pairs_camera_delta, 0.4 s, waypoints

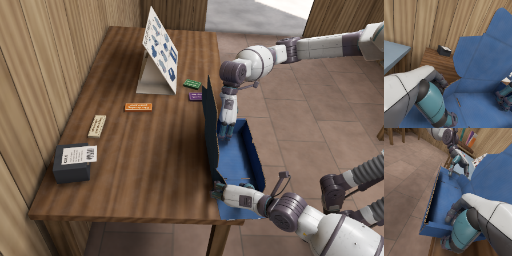R 145 17 1290, -4 67 74, -23 72 -66, 38, tips 21 26 153, 30 84 153, 6 84 154. L 131 202 1065, -11 -4 99, 99 1 11, 64, tips 21 -15 153, 30 -98 155, 6 -100 155. Base. Camera 1673, 7 -74 -67

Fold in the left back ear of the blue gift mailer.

R: position x=-1 y=+6 z=+8 rotation rx=+1.2 ry=+0.1 rz=+0.1 grip=-15 thumb thumb_x=+2 thumb_y=+14 thumb_z=-2 index index_x=-1 index_y=-2 index_z=+0 middle middle_x=+0 middle_y=+0 middle_z=+0 | L: position x=+22 y=-33 z=+40 rotation rx=-0.3 ry=+0.4 rz=+0.0 grip=-4 thumb thumb_x=+0 thumb_y=-2 thumb_z=+0 index index_x=+0 index_y=-1 index_z=+0 middle middle_x=+0 middle_y=+0 middle_z=+0 | base forward=+0 left=+0 turn_left=+0.0
